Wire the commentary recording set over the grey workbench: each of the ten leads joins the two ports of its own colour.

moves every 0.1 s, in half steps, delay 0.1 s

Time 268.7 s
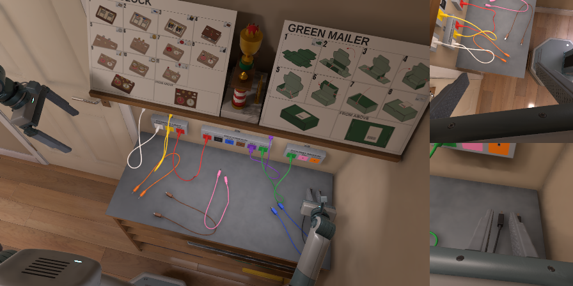C559 R627808378519560578597500476030e572777252 L402702380543590503507500400128e304670338

hold
R508492498500514500505
R518486495500526500500
R528486495500538500500
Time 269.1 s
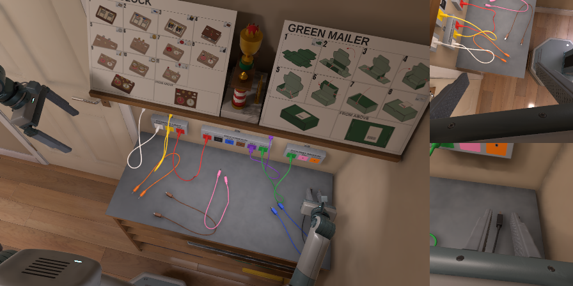C559 R629807377524560576595500470035e571779253 L402702380543590503507500400128e304670338

R534490492500542500500
R534498492500544500500e444536551
R533504491500542500500
R524508492500534500500
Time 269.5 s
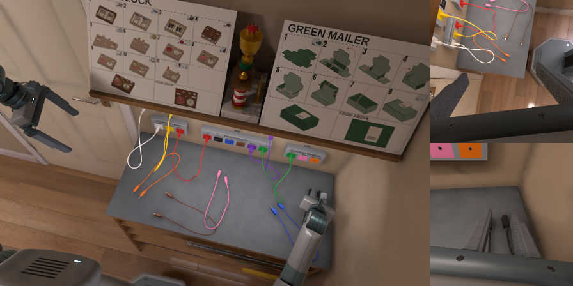C559 R635806376542560568585501447035e562784260 L402702380543590503507500400128e304671338

R516508494498524499500
R508504496499514497500
R502502497
hold
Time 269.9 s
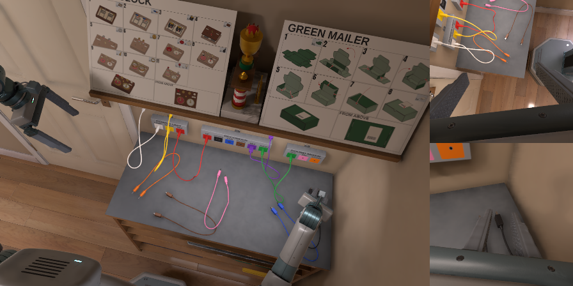C559 R637808376550560563578500438035e558786264 L402702380543590503507500400128e304671338

hold
R504514505502496501500
R508528513502490501500
R512538515500488500500
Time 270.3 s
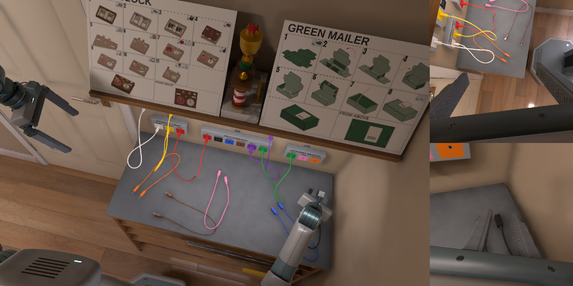C559 R637811377547560564580500440035e559786264 L402702380543590503507500400128e304671338

R512538515500490500500
R508536510
R504532505
R501524503
